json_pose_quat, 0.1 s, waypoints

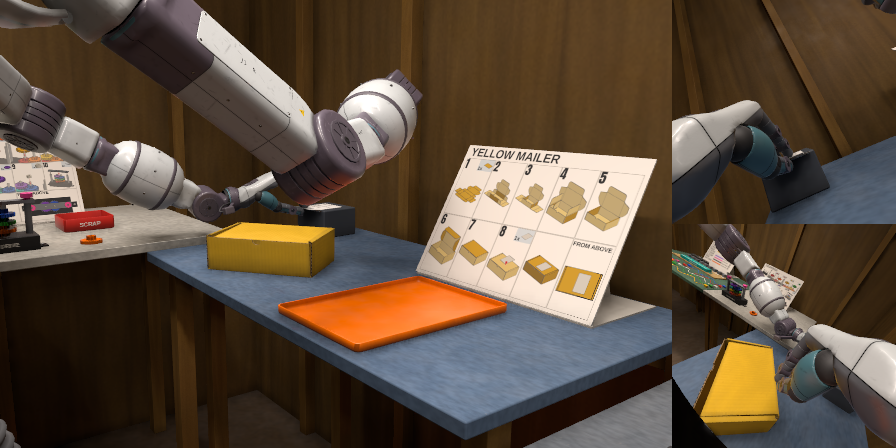R 772 -99 180, -18 19 -97, 10 98 17, 0, tips 21 54 152, 31 64 155, 6 60 153. L 966 104 85, 68 -50 -54, -52 18 -83, 1, tips 21 -46 154, 30 -66 156, 6 -69 155. Base. Camera -427 -907 362, 83 53 -19, 54 -84 0
{"right": {"position": [0.772, -0.099, 0.180], "rotation": [0.093, -0.043, -0.990, -0.092], "gripper": 0.000, "thumb": [0.021, 0.054, 0.152], "index": [0.031, 0.064, 0.155], "middle": [0.006, 0.060, 0.153]}, "left": {"position": [0.966, 0.104, 0.085], "rotation": [0.182, -0.458, 0.747, -0.446], "gripper": 0.001, "thumb": [0.021, -0.046, 0.154], "index": [0.030, -0.066, 0.156], "middle": [0.006, -0.069, 0.155]}, "base": [0.000, 0.000, 0.000]}

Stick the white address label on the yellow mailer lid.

{"right": {"position": [0.772, -0.098, 0.180], "rotation": [0.092, -0.046, -0.990, -0.092], "thumb": [0.025, 0.080, 0.140], "index": [0.029, 0.045, 0.146], "middle": [0.007, 0.054, 0.149]}, "left": {"rotation": [0.179, -0.456, 0.749, -0.446], "gripper": 0.000, "thumb": [0.023, -0.060, 0.150], "index": [0.029, -0.056, 0.152], "middle": [0.006, -0.065, 0.153]}}
